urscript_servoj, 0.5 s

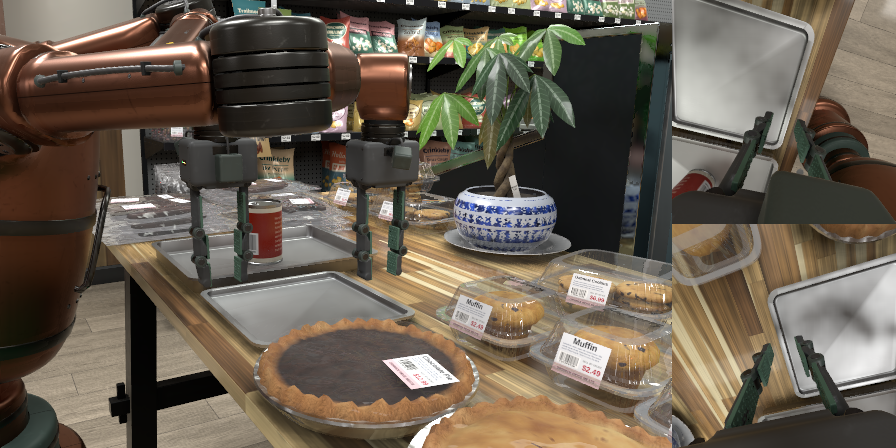R joints 74 80 -56 119 94 -90 -34, 583 -331 67, 0 1 -100, -100 0 0, 40. L joints 124 6 -83 102 105 -72 29, 360 -264 72, 0 -1 -100, -100 0 0, 40. Torso joints 233. Camera 79 -1080 319, 48 85 -21, 87 -49 1
servoj([1.2924, 1.4025, -0.9839, 2.0722, 1.6450, -1.5693, -0.5935]) # right
rq_move(181) # right
servoj([2.1682, 0.1045, -1.4413, 1.7720, 1.8320, -1.2583, 0.4986]) # left
rq_move(180) # left
set_torso([0.233])

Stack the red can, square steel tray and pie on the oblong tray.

servoj([1.2919, 1.4031, -0.9840, 2.0719, 1.6451, -1.5683, -0.5945]) # right
servoj([2.1708, 0.0696, -1.4455, 1.7411, 1.8332, -1.2647, 0.5004]) # left
